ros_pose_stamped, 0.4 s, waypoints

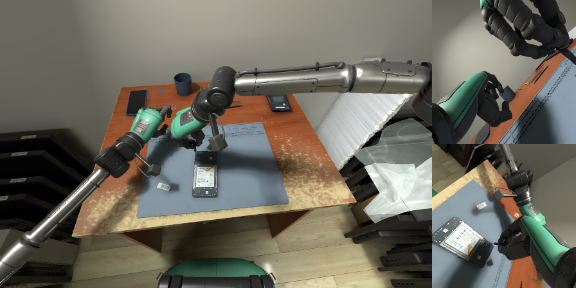R 456 66 848, 21 -13 -97, -4 99 -14, 1, tips 13 35 124, 21 50 123, 4 52 123, -9 33 67, -19 34 62. L 574 161 825, 74 -24 -63, -53 37 -76, 11, tips 17 -29 106, 18 -65 108, 7 -44 74, -10 -40 66, -21 -39 60. Base. Head 0 44. Camera 148 0 1258, 60 0 -80, 0 -100 0
right_pose: {position: {x: 0.4565, y: 0.0663, z: 0.8478}, orientation: {x: -0.025, y: 0.992, z: -0.066, w: 0.104}}
right_gripper: {position: 0.0006}
right_thumb: {thumb_x: 0.0132, thumb_y: 0.0353, thumb_z: 0.1244}
right_index: {index_x: 0.0210, index_y: 0.0497, index_z: 0.1227}
right_middle: {middle_x: 0.0041, middle_y: 0.0522, middle_z: 0.1232}
right_ring: {ring_x: -0.0087, ring_y: 0.0328, ring_z: 0.0672}
right_little: {little_x: -0.0195, little_y: 0.0338, little_z: 0.0622}
left_pose: {position: {x: 0.5740, y: 0.1614, z: 0.8246}, orientation: {x: -0.460, y: 0.777, z: -0.322, w: 0.283}}
left_gripper: {position: 0.0106}
left_thumb: {thumb_x: 0.0174, thumb_y: -0.0286, thumb_z: 0.1063}
left_index: {index_x: 0.0178, index_y: -0.0648, index_z: 0.1078}
left_middle: {middle_x: 0.0065, middle_y: -0.0436, middle_z: 0.0740}
left_ring: {ring_x: -0.0096, ring_y: -0.0400, ring_z: 0.0659}
left_little: {little_x: -0.0209, little_y: -0.0392, little_z: 0.0597}
base: {forward: 0.0000, left: 0.0000, turn_left: 0.000}
head: {pan: 0.003, tilt: 0.766}

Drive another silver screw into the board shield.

right_pose: {position: {x: 0.4572, y: 0.0634, z: 0.8469}, orientation: {x: -0.412, y: 0.903, z: -0.020, w: 0.118}}
right_gripper: {position: 0.0000}
right_thumb: {thumb_x: 0.0122, thumb_y: 0.0384, thumb_z: 0.1237}
right_index: {index_x: 0.0209, index_y: 0.0490, index_z: 0.1226}
right_middle: {middle_x: 0.0044, middle_y: 0.0500, middle_z: 0.1225}
right_ring: {ring_x: -0.0088, ring_y: 0.0320, ring_z: 0.0678}
right_little: {little_x: -0.0190, little_y: 0.0334, little_z: 0.0625}
left_pose: {position: {x: 0.5741, y: 0.1613, z: 0.8244}, orientation: {x: -0.460, y: 0.778, z: -0.322, w: 0.283}}
left_gripper: {position: 0.0111}
left_thumb: {thumb_x: 0.0173, thumb_y: -0.0280, thumb_z: 0.1065}
left_index: {index_x: 0.0180, index_y: -0.0647, index_z: 0.1078}
left_middle: {middle_x: 0.0065, middle_y: -0.0437, middle_z: 0.0742}
left_ring: {ring_x: -0.0096, ring_y: -0.0400, ring_z: 0.0658}
left_little: {little_x: -0.0206, little_y: -0.0393, little_z: 0.0598}
head: {pan: 0.004, tilt: 0.766}
